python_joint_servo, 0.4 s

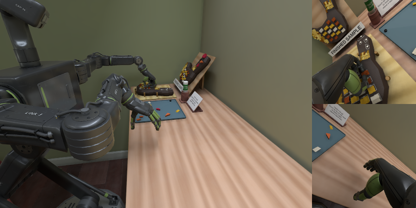R joints 88 10 -88 115 52 -94 91, 400 70 87, -1 0 -100, 98 20 -1, 88, tips 15 -5 124, 21 98 125, 4 98 126, -12 99 122, -28 99 105. L joints 86 104 -90 82 95 -59 -9, 319 666 53, -17 -3 -98, -95 -24 18, 3, tips 18 -33 106, 19 -59 108, 7 -44 64, -10 -42 57, -21 -41 52. Torso joints 344. Base. Camera 538 -524 461, -13 90 -41, 99 13 -4
right.servo_j([1.529, 0.178, -1.529, 2.005, 0.906, -1.641, 1.587])
right.gripper.move(0.088)
right.move_thumb(0.015, -0.005, 0.124)
right.move_index(0.021, 0.098, 0.125)
right.move_middle(0.004, 0.098, 0.126)
right.move_ring(-0.012, 0.099, 0.122)
right.move_little(-0.028, 0.099, 0.105)
left.servo_j([1.504, 1.808, -1.579, 1.431, 1.653, -1.035, -0.155])
left.gripper.move(0.003)
left.move_thumb(0.018, -0.033, 0.106)
left.move_index(0.019, -0.059, 0.108)
left.move_middle(0.007, -0.044, 0.064)
left.move_ring(-0.010, -0.042, 0.057)
left.move_little(-0.021, -0.041, 0.052)
torso.move(0.344)
base.move(0.000, 0.000, 0.000)

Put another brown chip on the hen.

right.move_middle(0.004, 0.099, 0.125)
right.move_little(-0.028, 0.100, 0.105)
left.servo_j([1.503, 1.809, -1.581, 1.434, 1.652, -1.033, -0.153])
left.gripper.move(0.007)
left.move_thumb(0.017, -0.030, 0.106)
left.move_index(0.019, -0.062, 0.108)
left.move_middle(0.007, -0.045, 0.064)
left.move_little(-0.021, -0.041, 0.053)
